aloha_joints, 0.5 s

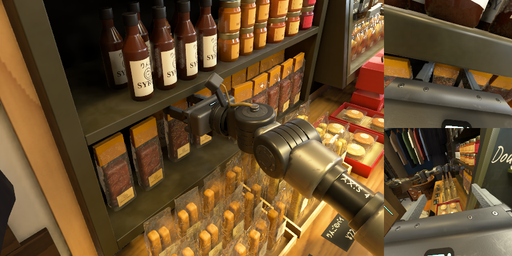R joints 72 42 -35 118 -46 20 -88, 480 -76 260, 6 100 -7, 100 -6 5, 110. L joints 68 74 -57 91 -17 -17 -94, 708 562 161, 99 0 -11, 0 -100 0, 61. Torso joints 523. Camera 266 942 476, 61 -57 -55, -71 -71 -4
[1.192, 1.284, -1.000, 1.593, -0.289, -0.298, -1.647, 0.55, 1.262, 0.739, -0.613, 2.053, -0.802, 0.354, -1.527, 1.00, 0.523]

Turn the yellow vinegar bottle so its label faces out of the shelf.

[1.212, 1.289, -1.025, 1.596, -0.285, -0.297, -1.639, 0.64, 1.264, 0.738, -0.613, 2.052, -0.803, 0.355, -1.526, 1.00, 0.522]
